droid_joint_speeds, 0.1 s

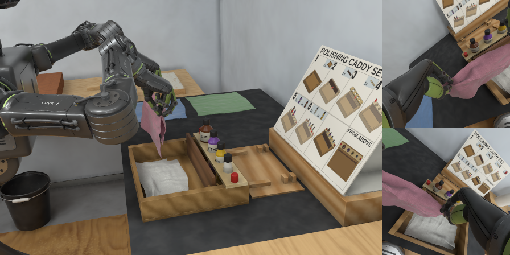R joints 90 32 -73 120 62 -98 82, 448 -61 197, 0 6 -100, 100 2 0, 0, tips 12 46 121, 22 45 124, 6 60 123, -10 43 56, -22 42 50. L joints 99 49 -82 126 -112 87 -102, 444 141 201, 0 -6 -100, -100 -1 0, 0, tips 15 -37 123, 25 -48 125, 5 -55 123, -10 -43 56, -22 -42 51. Torso joints 371. Base. Camera 332 -1124 591, 18 91 -39, 98 -21 -5

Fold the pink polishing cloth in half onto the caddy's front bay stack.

[-0.03, 0.16, 0.04, 0.06, 0.02, 0.04, -0.09, 1.00, 0.000, 0.000, 0.000, 0.000, 0.000, 0.000, 0.000, 0.000, 0.000, 0.000, 0.000, 0.000, 0.000, 0.000, 0.000, 0.00, -0.17, -0.01, -0.06, -0.03, 0.05, 0.10, 1.00, 0.000, 0.000, 0.000, 0.000, 0.000, 0.000, 0.000, 0.000, 0.000, 0.000, 0.000, 0.000, 0.000, 0.000, 0.000, 0.000, 0.000, 0.000, 0.00]
